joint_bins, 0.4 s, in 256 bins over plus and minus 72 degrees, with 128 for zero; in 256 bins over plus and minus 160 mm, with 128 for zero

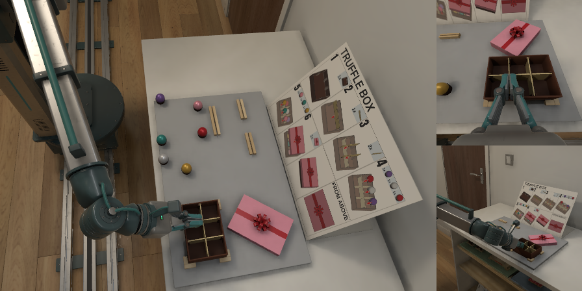R joints 76 80 199 191 -123 73 -90, 443 -809 55, 82 1 -57, 0 -100 0, 1. Torso joints 642. Camera 388 -1014 837, 17 45 -88, 98 -18 9

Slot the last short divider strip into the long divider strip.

128 128 128 128 128 128 128 42 128
